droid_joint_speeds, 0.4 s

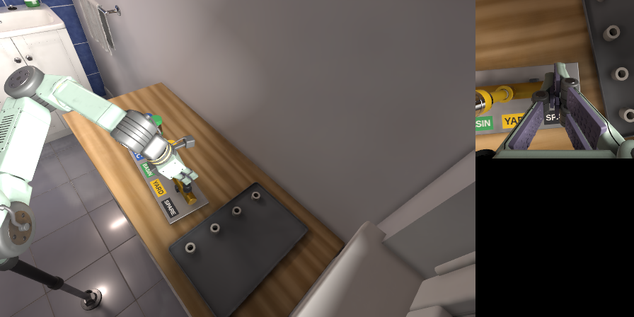R joints -65 103 69 135 90 84 -66, 644 -44 120, 43 -6 -90, -13 -99 0, 0. Torso joints 585. Base. Camera 460 -421 688, 46 47 -75, 78 -62 10

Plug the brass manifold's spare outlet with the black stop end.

[-0.01, 0.01, -0.02, 0.00, -0.02, 0.01, 0.00, 0.99, 0.002, 0.000, 0.000, 0.000]
